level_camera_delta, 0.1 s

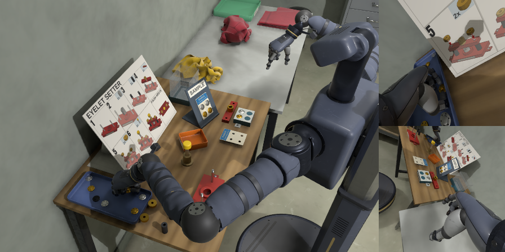R 400 852 1371, 0 100 0, -92 0 -39, 57, tips 15 -3 125, 15 96 125, 6 43 74, -10 40 66, -22 39 59. L -220 1005 770, 0 100 1, 96 0 -28, 10, tips 18 -29 106, 18 -64 107, 6 -43 72, -10 -40 64, -21 -39 57. Base. Camera 1004, 0 67 75, 100 0 0

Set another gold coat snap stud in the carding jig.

R500500500500500500501t500500500i500500500m500500500l501500499 L500497499500500500490t500497498i501505499m500500497r500500497l501500497 B500500500
